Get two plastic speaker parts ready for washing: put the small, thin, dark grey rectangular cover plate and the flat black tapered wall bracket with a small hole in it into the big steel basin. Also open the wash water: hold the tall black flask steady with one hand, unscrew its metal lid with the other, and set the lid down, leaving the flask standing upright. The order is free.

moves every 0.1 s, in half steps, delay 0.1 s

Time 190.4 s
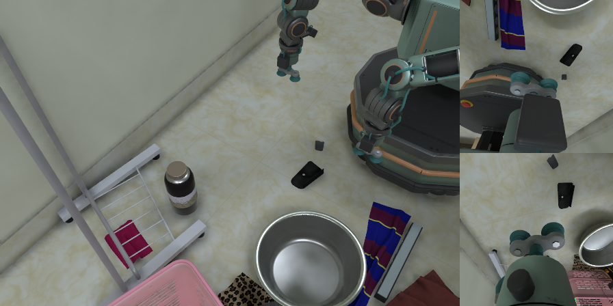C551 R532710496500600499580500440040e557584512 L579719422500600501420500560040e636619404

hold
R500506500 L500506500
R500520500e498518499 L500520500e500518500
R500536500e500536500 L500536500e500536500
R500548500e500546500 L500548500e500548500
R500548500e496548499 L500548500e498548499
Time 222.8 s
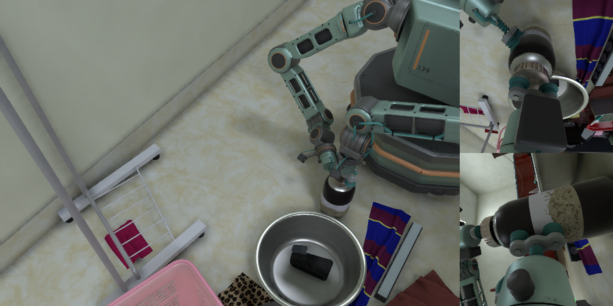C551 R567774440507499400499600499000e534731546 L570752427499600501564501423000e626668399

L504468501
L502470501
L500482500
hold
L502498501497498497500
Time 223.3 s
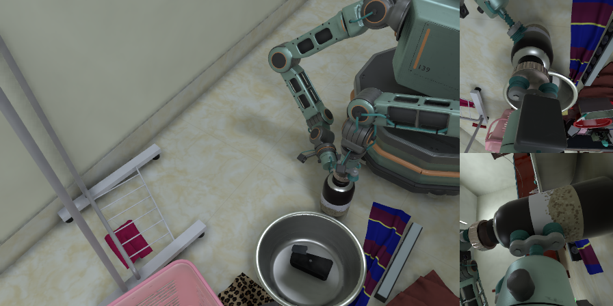C551 R567774440507499400500600499000e534731546 L570747427499600500568501427000e627665399

hold
hold
R500490500 L493484485496518499500
R495478502 L485470465492538504500
R482468509500502500500 L472470441488562509500
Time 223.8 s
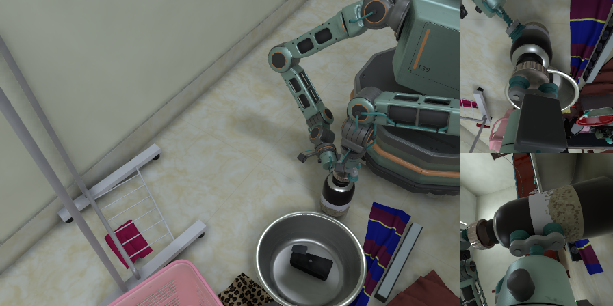C551 R566772440506501400500600501000e533729546 L568744424498600498558500419000e628661399

R468470514498506499500 L465480424486580510500
R449480524498512499500 L462488415481590510500
R434490532498514499500 L461490412479594512500
R422496536500516500500 L460492414474596512500
R417498538500518500500 L460496414471594511500
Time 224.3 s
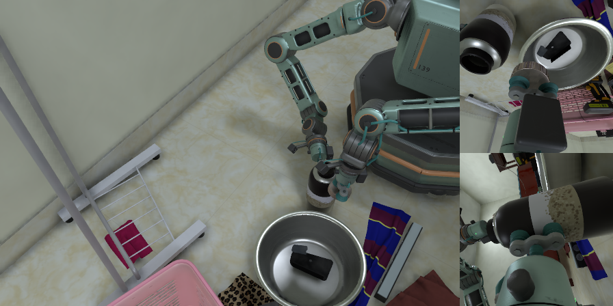C551 R552769447496501400500600501000e530723552 L559740403483598492484489402000e631654397

R412496539498520499500 L462514417467588510500
R412498535498520499500e500482525 L465542424468578508500
R408498531498520499500e500484523 L473576444475558506500
R409498529500520500500 L484600467483534505500
R407496524500520500500 L492614487490516503500
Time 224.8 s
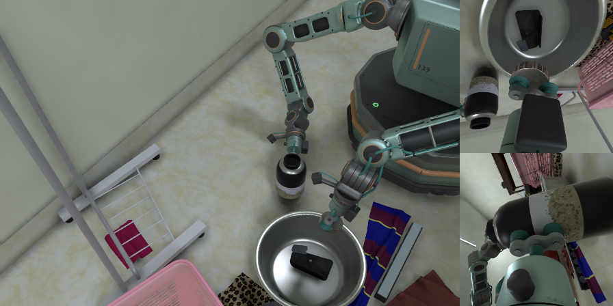C551 R529769456478500402501600500000e529717558 L551754386471595486433469432000e629661397

R406496520500520500500 L499618496495506502500
R406496514497520501500 L502616501
R404496509497522501500 L501612503
R403496504500520500500 L499600502
R404496500500520500500 L499588502
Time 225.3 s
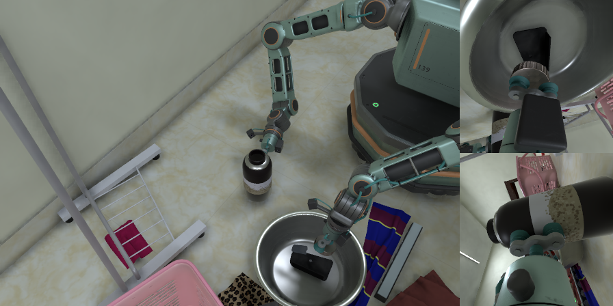C551 R504769459460501408500600500000e528715557 L551783385471595485431469435000e625684401

R405496494500520500500 L499572502
R405496488498520499500e499516478 L499556502
R404496483498520499500 L500538500
R407496482500520500500 L500526500
R408494478500520500500 L498512499496500505500
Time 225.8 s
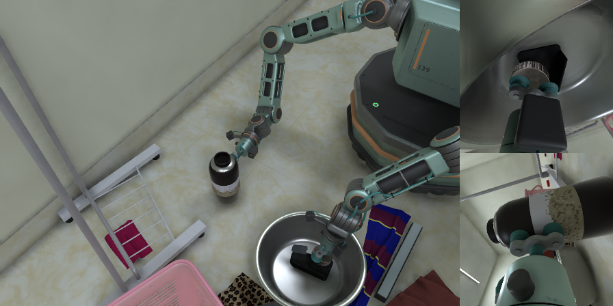C551 R479769456444500417501600500000e527719551 L551796386471595485431469434000e625698407

R409494476500520500500
R409494474499518502500
R414496472499518502500 L500500500499498504500
R425498473500516500500
R436502477498514499500
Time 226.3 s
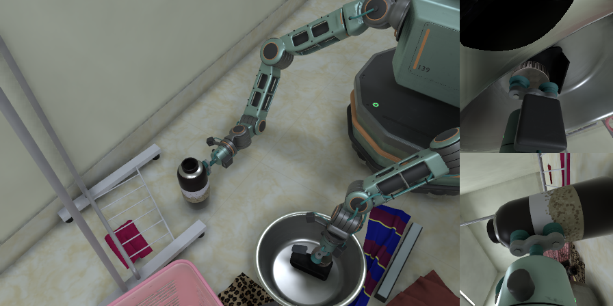C551 R457769450431500427500600500000e527724537 L551797386469594485432467434000e625698406

R455512484e517530453
R474522489500504500500e522536461
R489522496e518530474
R496516499500502500500e514520484
hold
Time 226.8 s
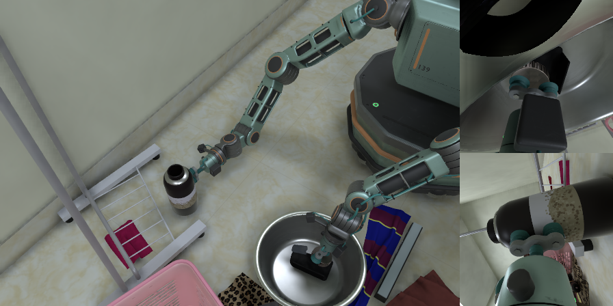C551 R450773448428499431499600499000e531731528 L551797386469594485432467434000e625698406

hold
R501508498
hold
hold
hold
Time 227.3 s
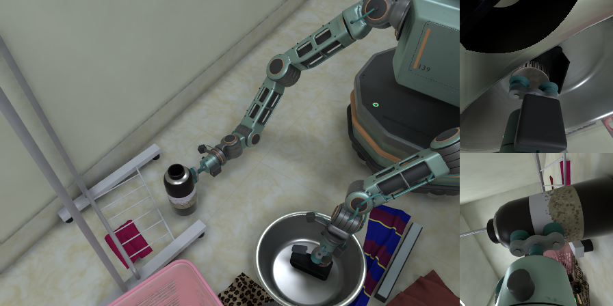C551 R450773448428498431499600499000e532731528 L551797386469594485432467434000e625698407

L498500499
hold
hold
hold
R501510498503500497530 L499502497500500500530
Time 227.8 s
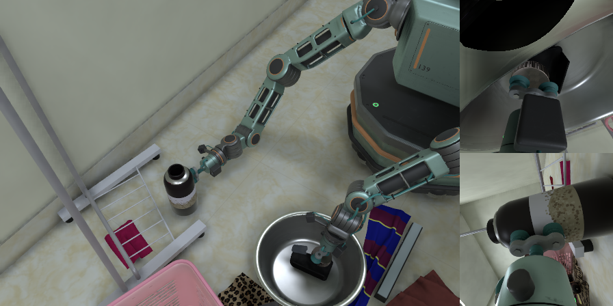C551 R450773448428498431499600499000e532731528 L551797386469594485432467434000e625698407

hold
L498500499499500502500
hold
hold
hold
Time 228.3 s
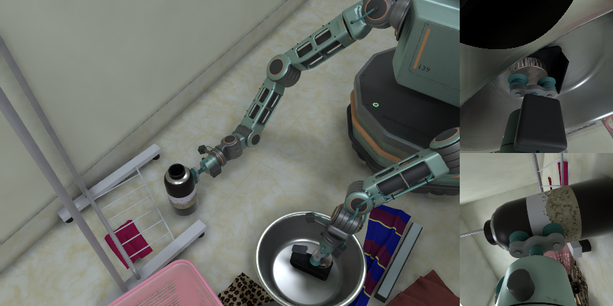C551 R450774447428500431500600500040e532731528 L551797385469594486432468434040e625698407

R508498507 L500490500
R522490522 L500468500
R540480537 L500444500
R552470550 L500424500
R550458550 L501412498
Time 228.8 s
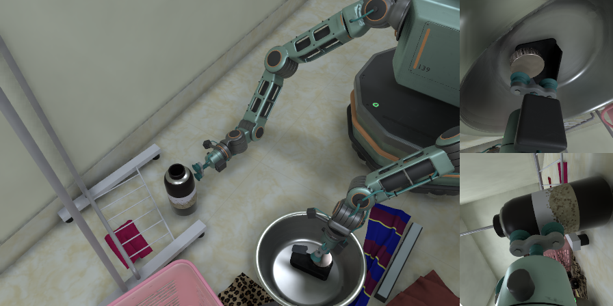C551 R457771454428500431500600500040e529726541 L551787385469594485432467434040e626688402

R538440537 L500404500
R521438520 L500406500
R508444507 L500412500
R502464501 L500428500
R501482498 L500444500
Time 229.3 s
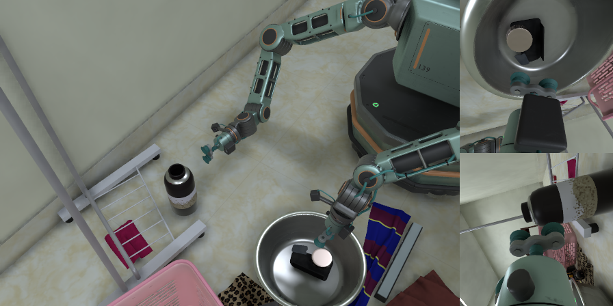C551 R462757460428500431500600500040e526716552 L551764385469594485432467434040e628669396

L500466500
hold
L500498500
hold
hold
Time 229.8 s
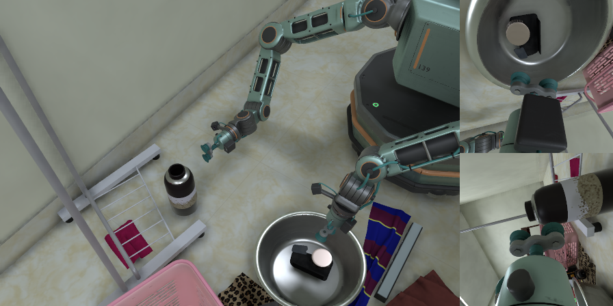C551 R463757459428500431500600500040e526715552 L551759385469594485432467434040e629665396

hold
hold
hold
hold
hold
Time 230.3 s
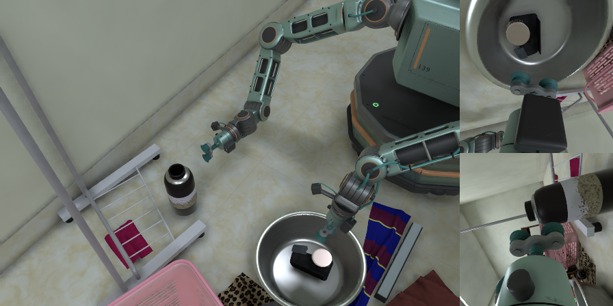C551 R463757459428500431500600500040e526715552 L551759385469594485432467434040e629665396

done
